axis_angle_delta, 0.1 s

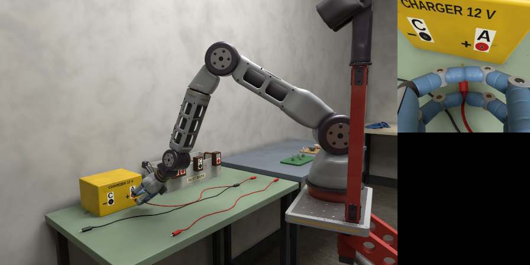R 919 170 53, 72 1 -69, 0 -100 -1, 0, tips 18 -4 130, 18 5 131, -18 9 131, -18 -9 131. Base. Camera 127 1049 481, 50 -85 -15, -86 -50 -3

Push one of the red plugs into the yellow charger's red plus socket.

position: 0.3 -1.0 0.5; rotation: 0.00 -0.01 -1.00 11.7; thumb: 0.0 1.9 -1.6; index: 0.0 -3.0 -2.7; middle: 0.0 -2.9 -2.4; ring: 0.0 2.9 -2.4
base: 0.0 0.0 0.0
